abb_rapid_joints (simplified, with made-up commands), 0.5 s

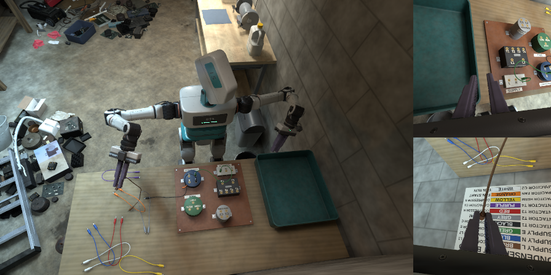R joints 133 77 -93 109 -114 90 50, 515 -486 425, 75 -35 -55, 43 91 0, 11. L joints 100 104 -67 124 -64 84 30, 354 364 272, 44 -36 -82, -1 -92 40, 20. Torso joints 375. Base. Camera 892 -193 1411, -50 12 -86, 15 99 6
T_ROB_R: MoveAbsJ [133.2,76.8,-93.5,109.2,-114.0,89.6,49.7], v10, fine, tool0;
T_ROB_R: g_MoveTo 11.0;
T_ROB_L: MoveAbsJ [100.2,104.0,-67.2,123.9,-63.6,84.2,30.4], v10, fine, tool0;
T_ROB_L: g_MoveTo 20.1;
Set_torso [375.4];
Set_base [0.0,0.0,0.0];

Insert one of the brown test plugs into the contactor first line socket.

T_ROB_R: MoveAbsJ [143.0,67.1,-87.8,95.4,-110.7,99.0,40.5], v300, fine, tool0;
T_ROB_R: g_MoveTo 0.0;
T_ROB_L: MoveAbsJ [100.1,104.2,-67.3,124.0,-63.6,84.0,30.4], v10, fine, tool0;
Set_torso [376.3];
